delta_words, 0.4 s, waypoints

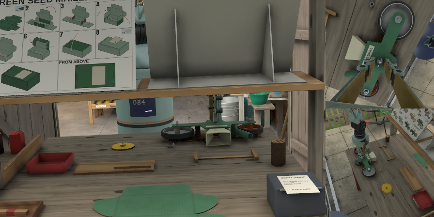R 183 417 1824, 0 100 0, -24 0 97, 32. Camera 1363, -1 21 98, 100 5 0

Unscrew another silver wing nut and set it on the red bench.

R down 8 tipaway 0
